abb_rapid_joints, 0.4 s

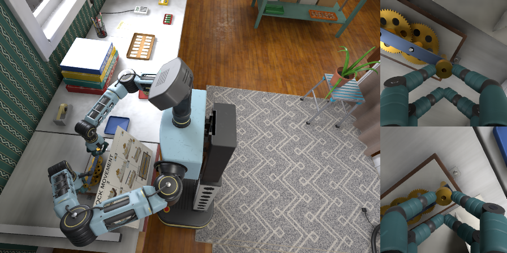R joints 78 16 -94 81 -102 80 10, 510 -25 97, 0 -1 -100, -56 -83 1, 18, tips 18 -17 130, 19 18 130, -19 6 127, -19 -6 127. L joints 95 35 -117 87 95 -65 -12, 539 178 97, -1 0 -100, -46 89 1, 18, tips 19 18 131, 19 -17 131, -19 -5 127, -19 7 127. Torso joints 736. Base. Camera 59 430 1166, -1 -53 -85, -99 -9 7
T_ROB_R: MoveAbsJ [78.0,16.2,-94.4,81.0,-101.8,80.5,10.3], vmax, fine, tool0;
T_ROB_R: g_MoveTo 18.4;
T_ROB_R: Set_thumb [18.3,-17.1,130.1];
T_ROB_R: Set_index [18.6,17.5,130.1];
T_ROB_R: Set_middle [-18.6,6.3,126.7];
T_ROB_R: Set_ring [-18.6,-6.0,126.8];
T_ROB_L: MoveAbsJ [95.1,34.6,-117.3,86.7,95.0,-65.4,-12.2], vmax, fine, tool0;
T_ROB_L: g_MoveTo 18.4;
T_ROB_L: Set_thumb [19.1,17.5,131.0];
T_ROB_L: Set_index [18.6,-17.1,130.9];
T_ROB_L: Set_middle [-18.6,-5.2,127.0];
T_ROB_L: Set_ring [-18.6,6.6,126.9];
Set_torso [736.2];
Set_base [0.0,0.0,0.0];

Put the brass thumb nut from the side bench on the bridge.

T_ROB_R: MoveAbsJ [76.0,12.5,-91.1,74.2,-103.5,82.3,68.8], vmax, fine, tool0;
T_ROB_R: g_MoveTo 3.5;
T_ROB_R: Set_thumb [18.3,-6.6,126.6];
T_ROB_R: Set_index [18.6,-0.2,123.2];
T_ROB_R: Set_middle [-18.6,0.5,124.2];
T_ROB_R: Set_ring [-18.6,-0.3,124.2];
T_ROB_L: MoveAbsJ [93.9,32.6,-115.5,86.3,93.6,-66.0,-71.6], vmax, fine, tool0;
T_ROB_L: g_MoveTo 3.8;
T_ROB_L: Set_thumb [18.9,4.0,125.7];
T_ROB_L: Set_index [18.6,3.2,122.1];
T_ROB_L: Set_middle [-18.6,2.5,122.8];
T_ROB_L: Set_ring [-18.6,-1.2,123.3];
Set_base [0.1,0.0,0.0];
